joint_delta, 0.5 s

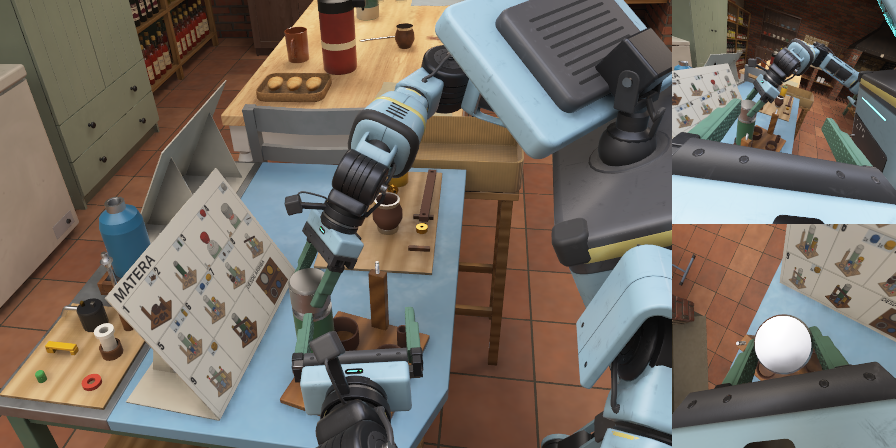R joints 130 14 -103 95 -97 56 45, 553 51 225, 39 33 -86, 64 -77 0, 67. L joints 42 51 18 117 -49 74 -36, 407 281 384, 21 -98 -7, -98 -21 5, 110. Torso joints 430. Base. Camera 254 812 909, 25 -78 -57, -96 -25 -8

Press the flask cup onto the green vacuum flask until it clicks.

R490499487504483486511489 L502500499500500500500500
